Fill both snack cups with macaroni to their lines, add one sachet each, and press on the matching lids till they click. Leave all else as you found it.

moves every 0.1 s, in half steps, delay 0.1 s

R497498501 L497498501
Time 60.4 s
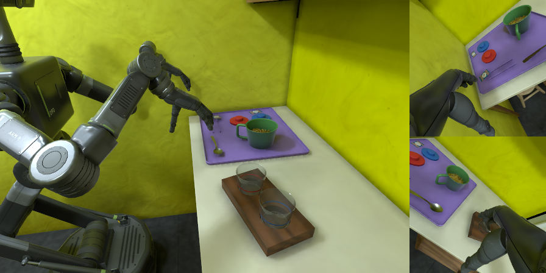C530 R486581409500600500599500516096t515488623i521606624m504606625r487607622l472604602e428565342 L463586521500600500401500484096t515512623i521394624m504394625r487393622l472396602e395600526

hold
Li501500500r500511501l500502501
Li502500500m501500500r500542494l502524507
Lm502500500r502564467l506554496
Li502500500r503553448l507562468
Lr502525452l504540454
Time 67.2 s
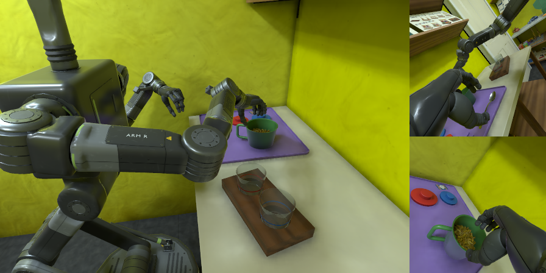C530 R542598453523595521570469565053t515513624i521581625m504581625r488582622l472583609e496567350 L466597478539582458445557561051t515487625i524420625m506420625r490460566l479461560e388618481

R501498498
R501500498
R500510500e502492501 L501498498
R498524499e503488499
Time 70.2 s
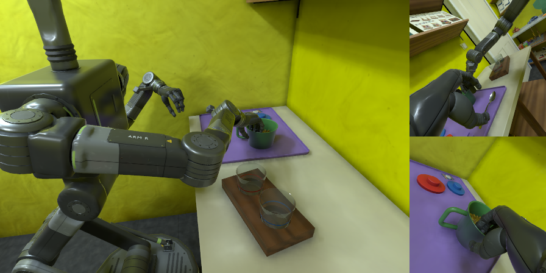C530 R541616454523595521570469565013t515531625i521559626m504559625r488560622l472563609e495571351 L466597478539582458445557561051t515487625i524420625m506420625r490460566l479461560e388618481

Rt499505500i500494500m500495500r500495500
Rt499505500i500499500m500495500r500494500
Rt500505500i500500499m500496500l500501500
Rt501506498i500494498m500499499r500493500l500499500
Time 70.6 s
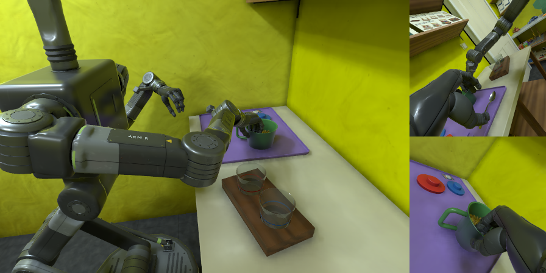C530 R541616454523595521570469565003t515536625i521555626m504553626r488554622l473563609e495571351 L466597478539582458445557561051t515487625i524420625m506420625r490460566l479461560e388618481

Rt502518493i499486495m500497497
Rt502522490i499484494m500496497r501495498
Rr501494497l500498500
Rt502522490i498485494m500496498
Rt501522491r501495498
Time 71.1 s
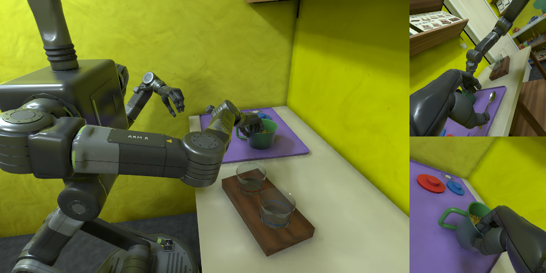C530 R541616454523595521570469565000t516538624i522553626m504550624r487550622l473562609e495571351 L466597478539582458445557561051t515487625i524420625m506420625r490460566l479461560e388618481

Rm501497499l500498499
hold
hold
R501480498
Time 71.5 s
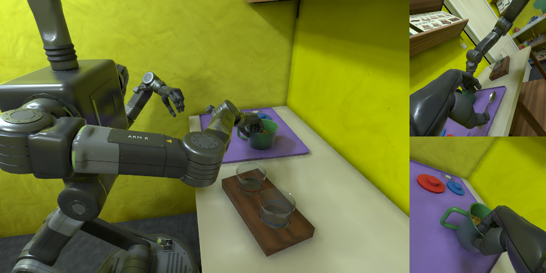C530 R541616454523595521570469565000t516538624i519553626m505550624r488549622l472559609e495571351 L466597478539582458445557561051t515487625i524420625m506420625r490460566l479461560e388618481

R499460497
R498440490502500501500t502523490i501484493m500497498
R496430480504500506500t502525489i501483493m500496498
R491422455505502512500t502526488i500482492r500496498
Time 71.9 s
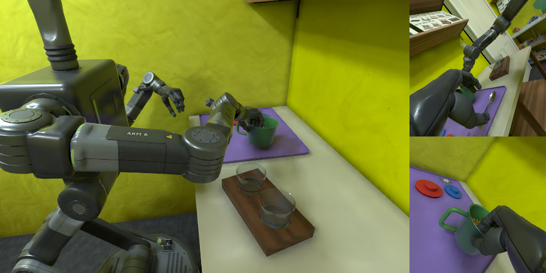C530 R541608453522595521570469564000t516538624i521553626m505550624r488549622l472559608e496567349 L466597479539582458445557561051t515487625i524420625m506420625r490460566l479461560e388618481

R484420434507504517500t501529486i498481491r500495497
R480424419510504521500t501531485m500495497r501494497
R479424416511504523500i497481491
R480424414511504523500i500479491
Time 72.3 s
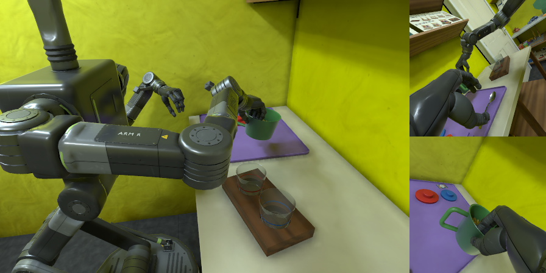C530 R537592439510596527575475561000t516539624i518553626m505549624r487548622l472559609e498559336 L466597478539582458445557561051t515487625i524420625m506420625r490460566l479461560e388618481

R479424416511504523500
R478426413510506525500
R479432412510506525500e478484427
R477444406512504526500e472494421
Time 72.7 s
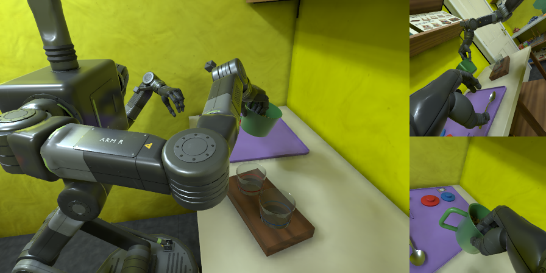C530 R532577422495594533581484556000t516538624i521553626m504549624r488549622l472559609e496552318 L466597478539582458445557561051t515487625i524420625m506420625r490460566l479461560e388618481

R476456399513504529500
R475472392512506530500
R473484388514506531500
R473504388514506531500
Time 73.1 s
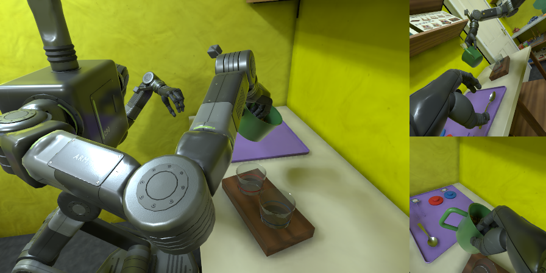C530 R527568401478588542585497552000t516538624i521553626m504549624r488549622l472559609e489551301 L466597478539582458445557561051t515487625i524420625m506420625r490460566l479461560e389619481

R473518391514506531500
R473530393514506531500
R474536394514506531500
R475538396513506529500
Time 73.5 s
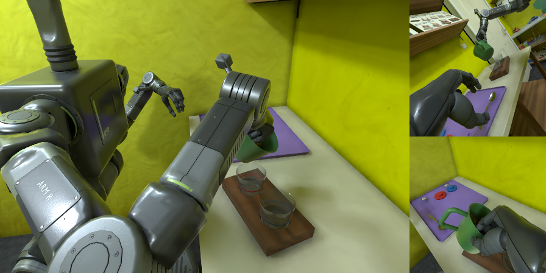C530 R520572378462577551587511548000t516539624i521553626m504549624r488549622l472559609e475557283 L466597478539582458445557561051t515487625i524420625m506420625r490460566l479461560e389619481

R478536404512506526500
R481528426510504521500
R487520449506502514500t501530485m500496498
R494510475503500508500
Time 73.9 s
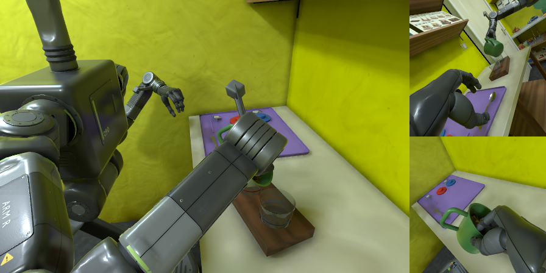C530 R516579361452566558586522546000t516539624i521553626m504549624r488548622l472559609e461561272 L466596478539582458445557561051t515487625i524420625m506420625r490460566l479461560e389619481

hold
hold
hold
hold
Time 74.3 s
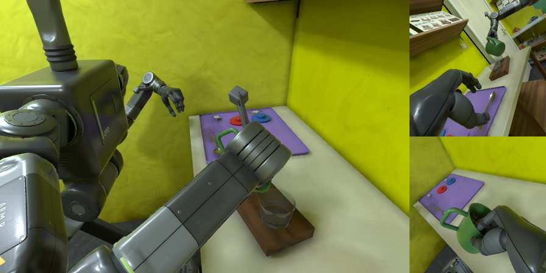C530 R515580359451564559585523546000t516539624i521553626m504549624r488548622l472559609e459561271 L466597478539582458445557561051t515487625i524420625m506420625r490460566l479461560e389619481

hold
R502500501
R503500504
hold
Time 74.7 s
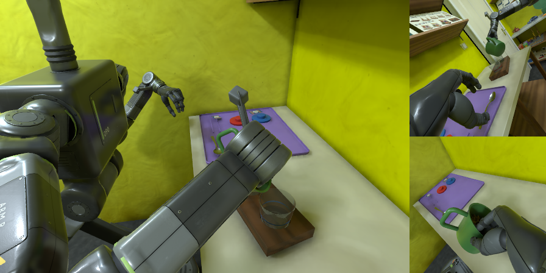C530 R515580359451564559585523546000t516539624i521553626m504549624r488548622l472559609e459561271 L466597478539582458445557561051t515487625i524420625m506420625r490460566l479461560e389618481

hold
Rt500529486i498479490
hold
hold
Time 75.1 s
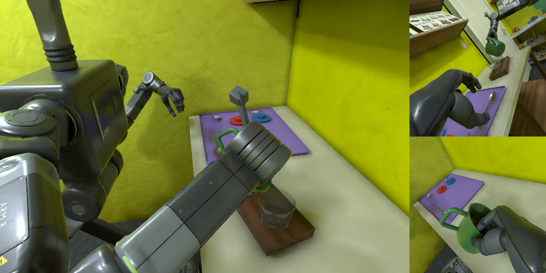C530 R515580359451564559585523546000t516538624i521553626m504549624r488548622l472559609e459562271 L466597478539582458445557561051t515487625i524420625m506420625r490460566l479461560e389618481

hold
hold
hold
hold
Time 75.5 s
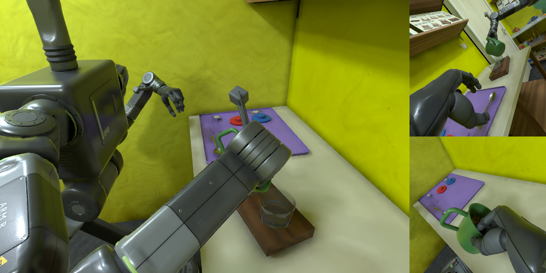C530 R515580359451564559585523546000t516538624i521553626m504549624r488548622l472559609e459561271 L466597478539582458445557561051t515487625i524420625m506420625r490460566l479461560e389618481

hold
hold
hold
hold
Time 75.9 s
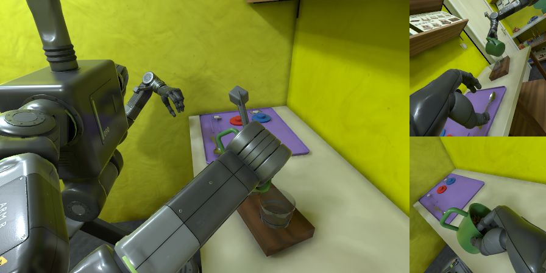C530 R515580359451564559585523546000t516538624i521553626m504549624r488548622l472559609e459561271 L466597478539582458445557561051t515487625i524420625m506420625r490460566l479461560e389618481

hold
hold
hold
hold
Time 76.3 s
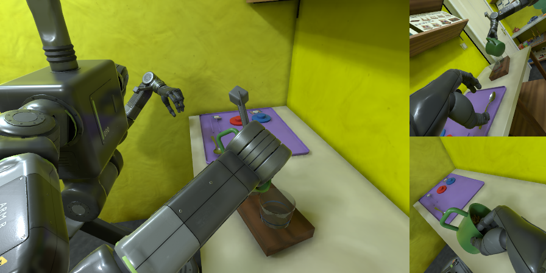C530 R515580359451564559585523546000t516538624i521553626m504549624r488548622l472559609e459561271 L466597478539582458445557561051t515487625i524420625m506420625r490460566l479461560e389618481

hold
hold
hold
R504500497503502504500t499529486m500497499e498496499
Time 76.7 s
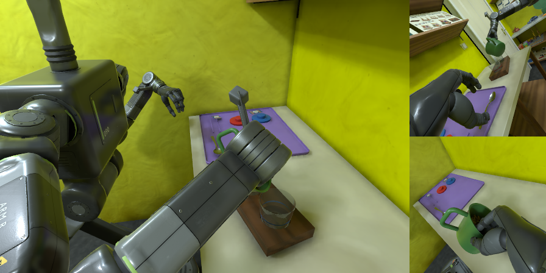C530 R515580359451564559585523546000t516538624i521553626m504549624r488548622l472559609e459561271 L466597478539582458445557561051t515487625i524420625m506420625r490460566l479461560e389619481

R507504495507502508500
R512510493512502512500
R515512492516500517500
R515510492517500520500
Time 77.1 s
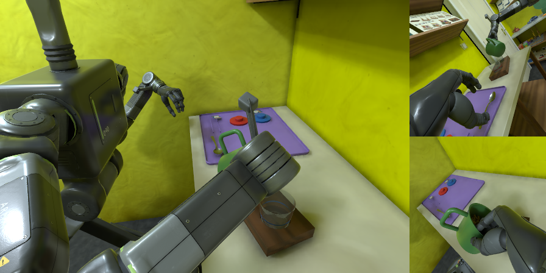C530 R517581358446555564584527547000t516538624i521553626m504549624r488548622l472559609e459563272 L466597478539582458445557561051t515487625i524420625m506420625r490460566l479461560e388618481

R512506493513500520500
R508502497510500516500
R503500499507500512500
R488500505505500509500
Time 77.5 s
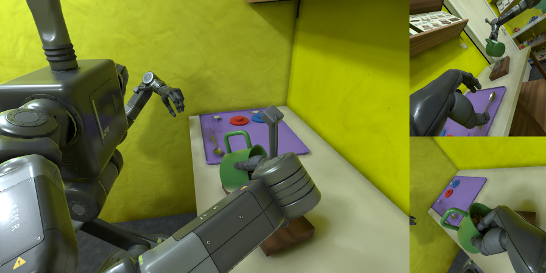C530 R519582357441544567580533549000t516538624i521553626m504549624r488548622l472559609e461565273 L466597478539582458445557561051t515487625i524420625m506420625r490460566l479461560e388618481

R485500508504500506500
R524498487504500504500
R559498467504500504500
R513498495504500506500
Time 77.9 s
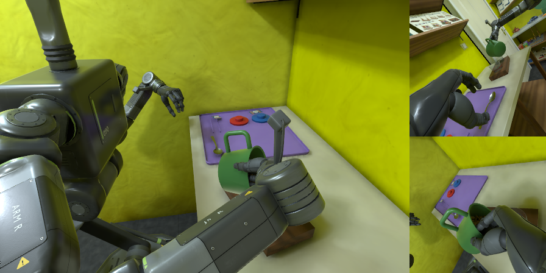C530 R521582356439539568579535550000t516538624i521553626m504549624r488548622l472559609e461566274 L465596478539582458445557561051t515487625i524420625m506420625r490460566l479461560e388618481

R451500532504500506500e474494480
R488498507502500505500
R553496466504500506500
R524498487
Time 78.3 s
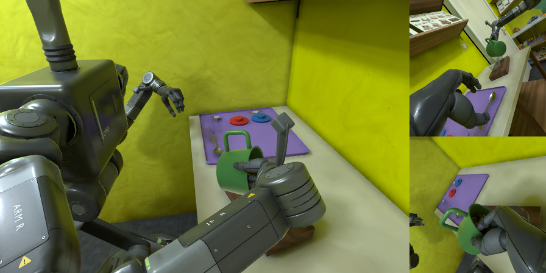C530 R520582356437535569577538551000t516539624i521553626m504549624r488548622l472559609e462566274 L465596478539582458445557561051t515487625i524420625m506420625r490460566l479461560e389618481

R459500529504500504500
R488498507504500506500t499529486i498478489m501497498r500497498
R552496468504500506500
R524496487504500506500
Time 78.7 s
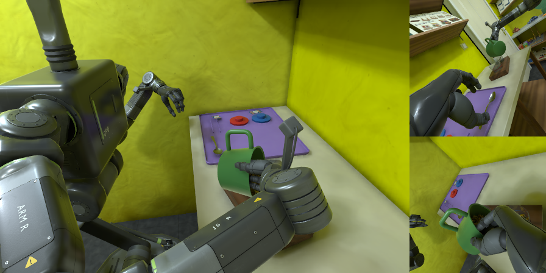C530 R521582355436531570576540552000t516538624i521553626m504549624r488548621l472559609e463567275 L465596478539582458445557561051t515487625i524420625m506420625r490460566l479461560e389618481

R457498528504500506500i498479490
R488498505504500504500
R555494465504500504500
R530498484e519494512
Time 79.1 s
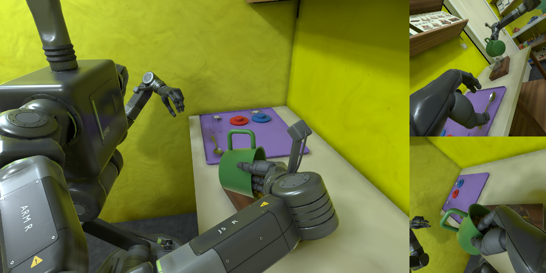C530 R522581355435526571574541553000t515539624i520553626m505549624r487548621l472559609e463568276 L465596478539582458445557561051t515487625i524420625m506420625r490460566l479461560e389618481

R466500523i499478489r501497499
R463498522
R501496498
R521498490t499529486i497480490m500497499
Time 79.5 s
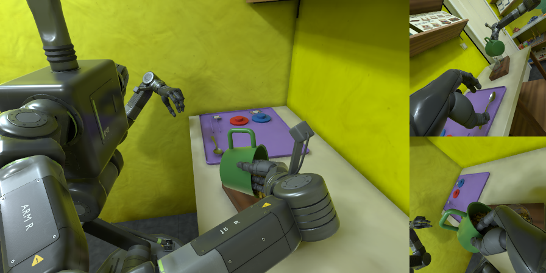C530 R521581355434525571573542553000t515538624i522552626m505549624r487550622l472559609e464568276 L465596478539582458445557561051t515487625i524420625m506420625r490460566l479461560e388618481

R513500495
hold
hold
hold
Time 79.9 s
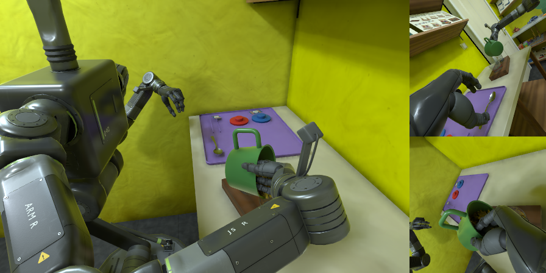C530 R523581355434525571573542553000t515538624i523552626m504549624r487550622l472559609e465568277 L466597478539582458445557561051t515487625i524420625m506420625r490460566l479461560e388618481

hold
hold
hold
hold
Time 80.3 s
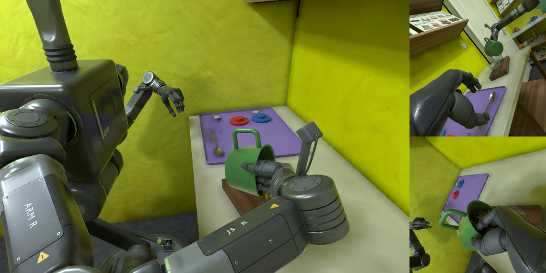C530 R523581355434525571573542553000t515538624i523552626m504549624r487550622l472559609e465568277 L466597478539582458445557561051t515487625i524420625m506420625r490460566l479461560e388618481

R488506505499492502500r501494497
R485512508498484504500
R524510487498486504500
R558500468
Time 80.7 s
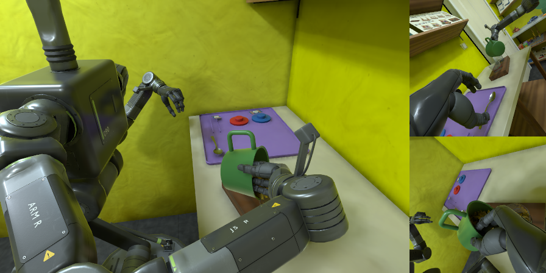C530 R521583355429525566569544558000t515538624i523552626m504549624r487550622l472559609e466568278 L466596478539582458445557561051t515487625i524420625m506420625r490460566l479461560e388618481

R508498497502498501500
R444498533
R478496509502500501500
R552494468502502501500
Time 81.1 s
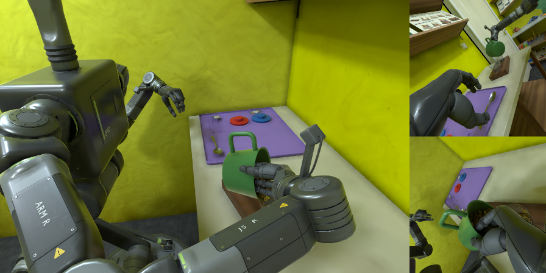C530 R520583356427524564567544559000t515538624i523552626m504549624r487549622l472559609e468569280 L466597478538582458445557561051t515487625i524420625m506420625r490460566l479461560e389618481

R526498488503500504500
R454500531e468502475
R472498515e481496484
R546494469502502501500
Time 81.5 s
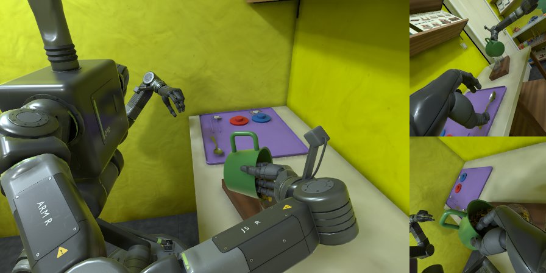C530 R521583356427522565566545560000t515538624i523552626m504549624r487549622l472559609e468569280 L466597478538582458445557561051t515487625i524420625m506420625r490460566l479461560e388618481

R537498478
R460500527501500503500
R462498523
R537496476502500501500
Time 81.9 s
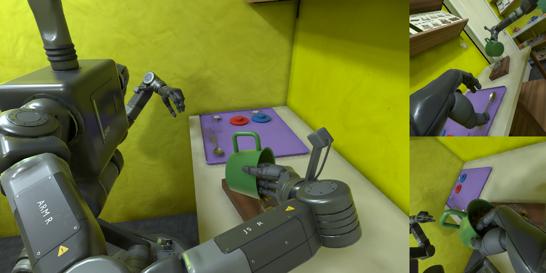C530 R521583355427521565566545560000t515537624i523552626m504549624r487549622l472559609e469569280 L466597478538582458445557561051t515487625i524420625m506420625r490460566l479461560e388618481

hold
R488500512
R453498528t500530486
R481496506
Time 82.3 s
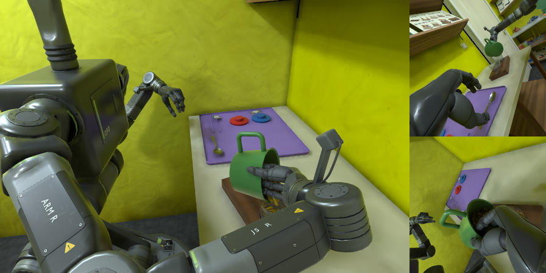C530 R524583354427520565566545560000t515538624i523552626m504549624r487549622l472559609e470569282 L466597478538582458445557561051t515487625i524420625m506420625r490460566l479461560e388618481

R513496491
R517498493
hold
hold
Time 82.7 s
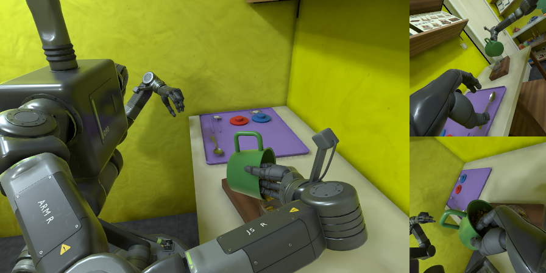C530 R524582353427520565566545560000t516538624i523552626m504549624r487549622l472559609e470570282 L466597478539582458445557561051t515487625i524420625m506420625r490460566l479461560e388618481

hold
hold
hold
hold
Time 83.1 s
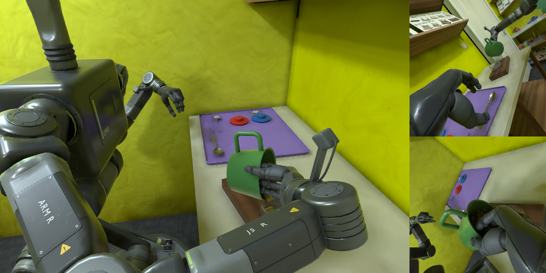C530 R524582353427520565566545560000t516538624i523552626m504549624r487549622l472559609e470570282 L466597478539582458445557561051t515487625i524420625m506420625r490460566l479461560e388618481

R499500502
R485500513501496503500
R479502516501492503500
R518502491501492503500
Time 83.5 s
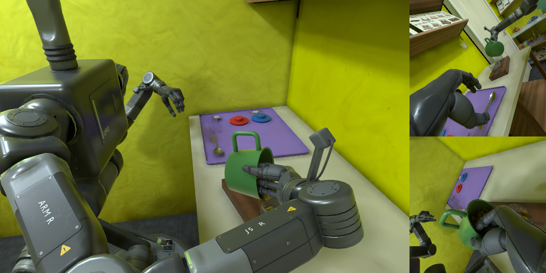C530 R522583355426520564565546561000t516538624i523552626m504549624r487549622l472559609e470570281 L466597478539582458445557561051t515487625i524420625m506420625r490460566l479461560e388618481

R555500469e543486535
R511498496
R446498533502500501500
R471496514503500504500
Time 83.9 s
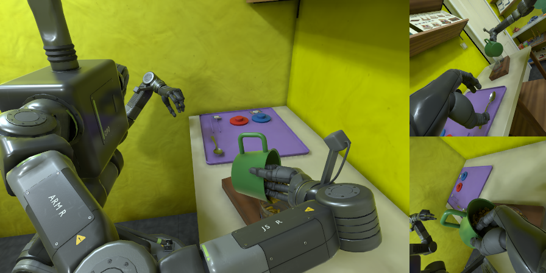C530 R525583354424519562562546563000t516537624i523552626m504549624r487549622l472559609e473569285 L466597478538582458445557561051t515487625i524420625m506420625r490460566l479461560e388618481

R549494468t501531485i496479490m500497498
R548496475
R471500522501500503500
R447500532
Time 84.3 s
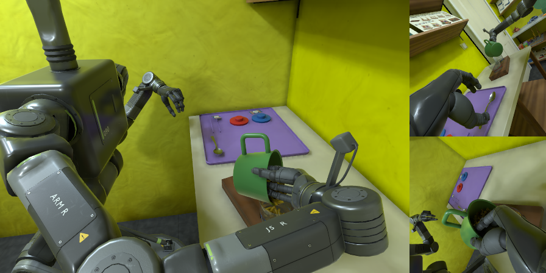C530 R527583352424517562562547563000t516538624i521552626m504548624r488548621l472559609e475569286 L466597478538582458445557561051t515487625i524420625m506420625r490460566l479461560e388618481

R509496491504500502500
R561496463
R513500495501500503500
R446500533501500503500e463504466
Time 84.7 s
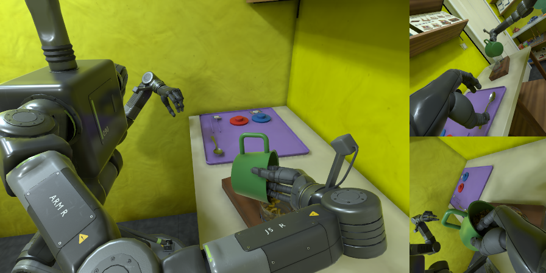C530 R529582351424515563561547564000t516538624i521553626m504549624r488548621l472559609e475570286 L466596478539582458445557561051t515487625i524420625m506420625r490460566l479461560e388618481

R471498514e482500482
R548496470502500501500e535492533
R554498471e537492534
R485498513501500503500
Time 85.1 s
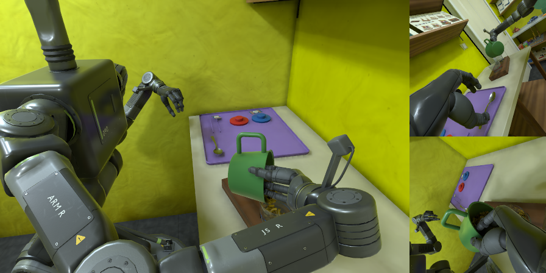C530 R528582351423513563561547564000t516538624i521553626m504549624r488548621l472559609e474570286 L465596478539582458445557561051t515487625i524420625m506420625r490460566l479461560e388618481

R451498527
R479496507
R513496491
hold
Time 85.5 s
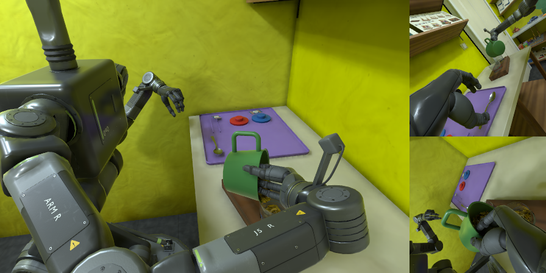C530 R524582353423513563560548564000t516538624i521553626m504549624r488548621l472559609e472570284 L465596478539582458445557561051t515487625i524420625m506420625r490460566l479461560e388618481

hold
hold
hold
hold
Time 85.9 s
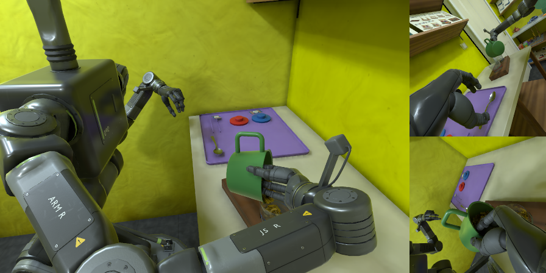C530 R525582353423513563560548564000t516538624i521553626m504549624r488548621l472559609e473570285 L466597478539582458445557561051t515487625i524420625m506420625r490460566l479461560e388618481

hold
R501498498t500530486i498478489
hold
hold
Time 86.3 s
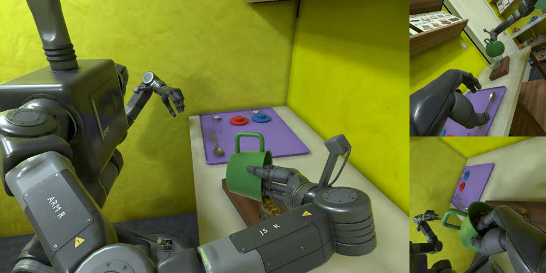C530 R525582353423513563560548564000t516538624i521553626m504549624r488548621l472559609e473570285 L466597478539582458445557561051t515487625i524420625m506420625r490460566l479461560e388618481

hold
hold
hold
R486494511502504501500
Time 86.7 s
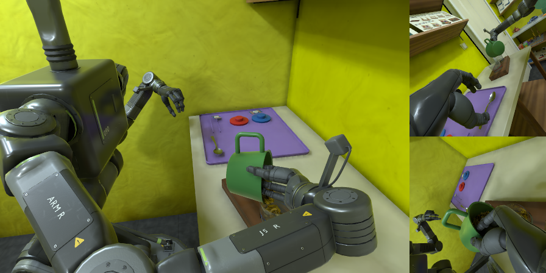C530 R525582353423513563560548564000t516538624i520553626m504549624r488548621l472559609e473570285 L466597478539582458445557561051t515487625i524420625m506420625r490460566l479461560e388618481

R480490517504506502500
R520492492504506502500
R558498468
R514500494502500501500
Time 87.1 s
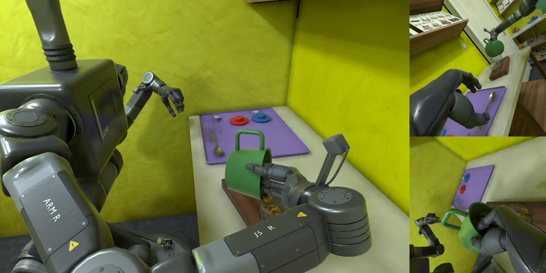C530 R527581352426511566562547562000t516538624i520553626m504549624r488548621l472559609e472571284 L465596478539582458445557561051t515487625i524420625m506420625r490460566l479461560e388618481

R445498535501498503500
R462498519t499530485m500498499r501498499
R539496475502500501500
R558498468
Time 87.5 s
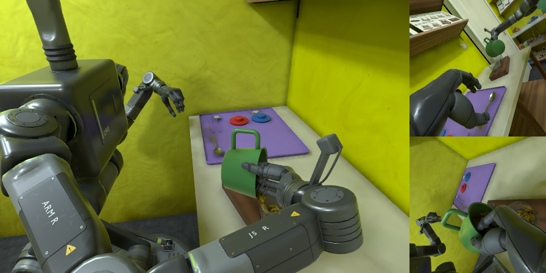C530 R524581354425510565561547563000t515538624i520553626m504549624r488548621l472559609e470571283 L465596478539582458445557561051t515487625i524420625m506420625r490460566l479461560e388618481

R488500510503500504500e490498488
R439500537
R484498505
R558496464502500501500
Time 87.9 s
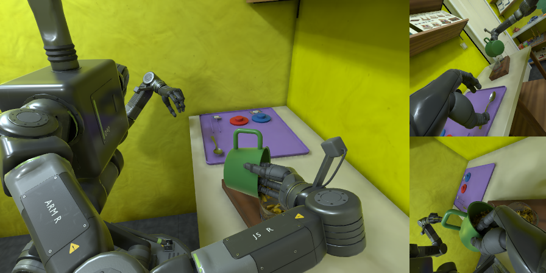C530 R523581355425508565560548564000t515538624i520553626m504549624r488549621l472559609e471571283 L466597478538582458445557561051t515487625i524420625m506420625r490460566l479461560e389618481

R545498477
R471500522
R451498527
R487494503
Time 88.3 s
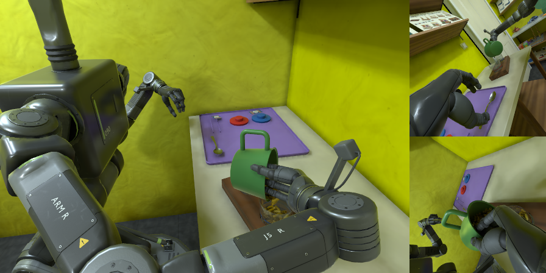C530 R525581354425507565560548564000t515539624i520553626m504549624r488549621l472559609e473571285 L466597478538582458445557561051t515487625i524420625m506420625r490460566l479461560e388618481

R516496490
hold
hold
hold
